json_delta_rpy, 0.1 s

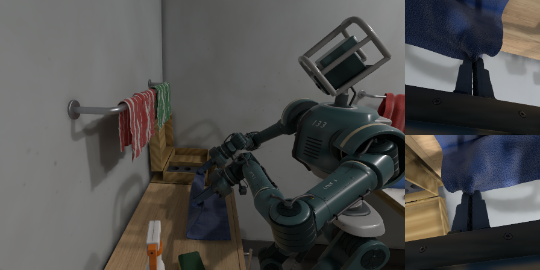R 490 -156 130, 75 0 -66, 1 100 2, 3. L 498 73 132, 75 -1 -66, 1 100 0, 4. Base. Camera 513 781 585, -2 -95 -30, -100 1 3

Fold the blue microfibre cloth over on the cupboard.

{"right": {"position": {"x": -6.4, "y": -0.3, "z": -1.5}, "rotation": {"roll": 0.3, "pitch": -0.4, "yaw": 0.0}, "grip": 0.00}, "left": {"position": {"x": -6.0, "y": 0.5, "z": -2.5}, "grip": 0.05}}
